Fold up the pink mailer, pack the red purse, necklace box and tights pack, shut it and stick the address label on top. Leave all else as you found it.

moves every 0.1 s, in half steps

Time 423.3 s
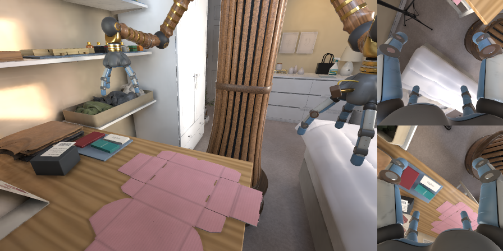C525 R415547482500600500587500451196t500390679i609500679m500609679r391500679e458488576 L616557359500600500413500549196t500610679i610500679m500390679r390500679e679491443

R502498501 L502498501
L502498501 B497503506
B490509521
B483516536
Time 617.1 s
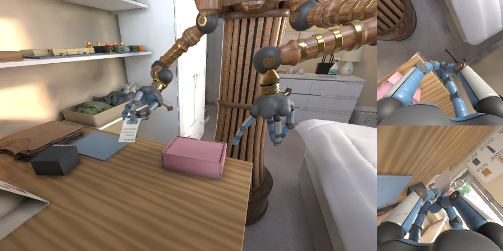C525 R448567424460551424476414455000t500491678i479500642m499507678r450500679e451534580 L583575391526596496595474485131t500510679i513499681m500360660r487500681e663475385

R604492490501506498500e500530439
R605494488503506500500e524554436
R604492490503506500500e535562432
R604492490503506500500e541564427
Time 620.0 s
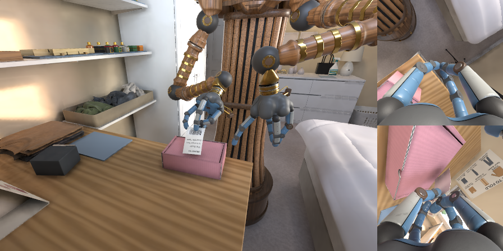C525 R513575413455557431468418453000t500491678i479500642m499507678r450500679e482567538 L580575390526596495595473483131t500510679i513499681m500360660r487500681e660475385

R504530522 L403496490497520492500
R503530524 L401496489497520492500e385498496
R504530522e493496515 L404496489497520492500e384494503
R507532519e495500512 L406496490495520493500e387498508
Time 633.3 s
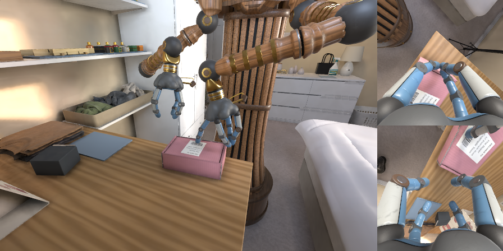C525 R478566438487597480446476419080t500450679i550500679m500550679r451500679e439530539 L545585403529594484584467457132t500510679i513499681m500359660r487500681e617482387

L506516500m501505503
L497484503
L490456502m500505503e451468508
L480460477m500502501
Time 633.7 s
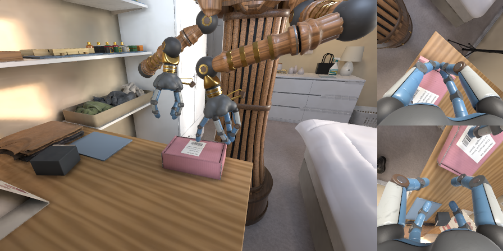C525 R477567438487597480446476419080t500450679i550500679m500550679r451500679e439530539 L542579403533593483583463457127t500510679i513499681m501364663r487500681e615480388

L478482449m499498499
L491506458m499497498
L504520483m500497498
L508526497m500498499
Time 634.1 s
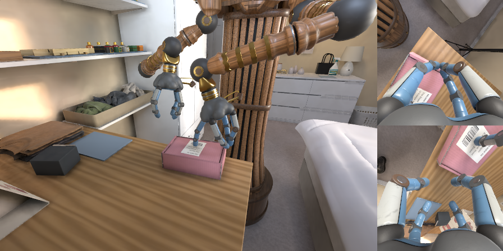C525 R477566438487597480446476419080t500450679i550500679m500550679r451500679e439530539 L541582396535592483582461458130t500510679i513499681m500361661r487500681e612480389

L510524498
L511528499m500498499
L510532498m499498498e488514505
L508530499
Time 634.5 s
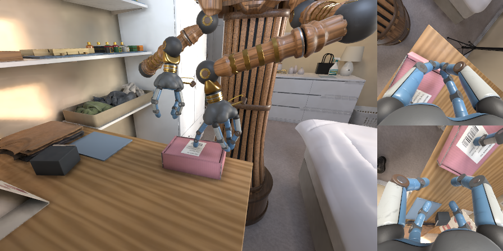C525 R478566438487597480446476419080t500450679i550500679m500550679r451500679e439530539 L542584395529594484584467457131t500510679i513499681m500360660r487500681e617482388

L504516501m499499499
L500478503
L499440504m500498499
L517420496e493446496
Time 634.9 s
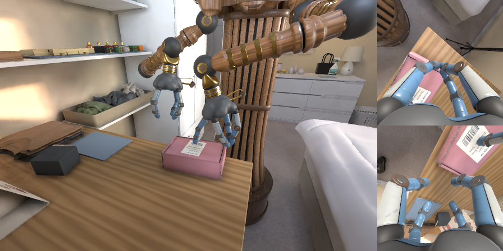C525 R477567438487597480446476419080t500450679i550500679m500550679r451500679e439530539 L541577395533593483582463457132t500510679i513499681m500359660r487500681e615479387

L540426484m501500500
L536456486
L518484494
hold
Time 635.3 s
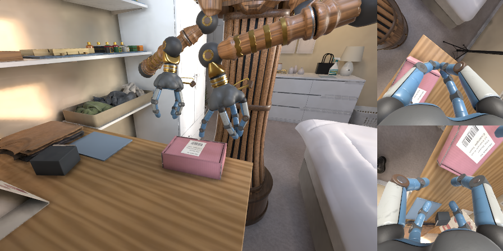C525 R478566438487597480446476419080t500450679i550500679m500550679r451500679e439530539 L547569393534592482582461458131t500510679i513499681m500359660r487500681e620472386

hold
hold
hold
L522490496t500524502i523501500m500566525r478500500
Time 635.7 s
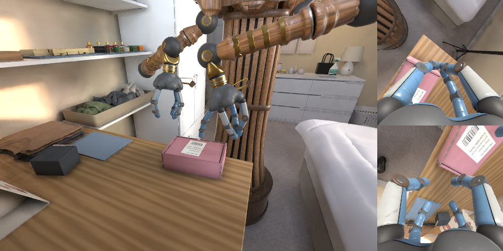C525 R477566438487597480446476419080t500450679i550500679m500550679r451500679e439530539 L547569393535592482582460458130t500511679i513499681m500362662r487500680e619472386

L540480490t500525500i527501501m500599519r473500501
L549476487t500527500i528500499m500573513r472500499
L547476488t500521499i521500499m500536496r478500499e543478493
Re500498497 L545476488i514500498
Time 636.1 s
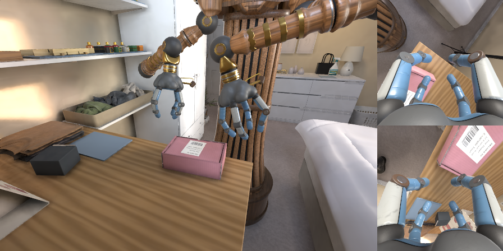C525 R478567438487597480446476419080t500450679i550500679m500550679r451500679e439530538 L557564390535592482582461458077t500546679i544500679m500449680r456500679e629468384

L545476488
L545476488
L547478488i501500500
L547476485
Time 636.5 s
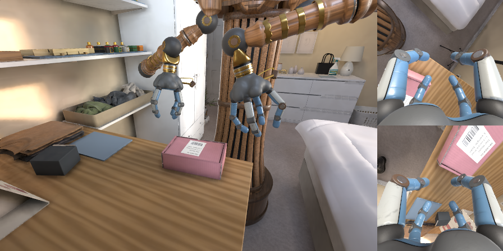C525 R477566438487597480446476419080t500450679i550500679m500550679r451500679e439530539 L566559387535592482582461458079t500550679i550500679m500451679r451500679e639463383

L543478487
L526486494
L510494501
hold
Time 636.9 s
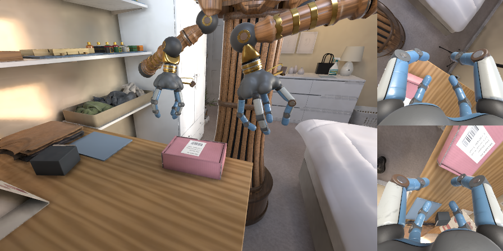C525 R478566438487597480446476419080t500450679i550500679m500550679r451500679e439529539 L571556385535592482582461458079t500550679i550500679m500451679r451500679e645461383

hold
hold
hold
hold
